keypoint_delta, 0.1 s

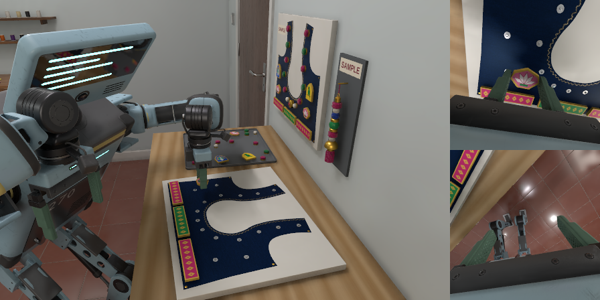R -294 371 502, 0 100 0, -36 0 -93, 110. L -80 512 857, -1 100 0, 24 1 -97, 48. Base. Camera 590, -1 43 90, 100 1 0

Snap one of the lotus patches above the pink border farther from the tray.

R500501500 L509501449498499509503500490 B500500500
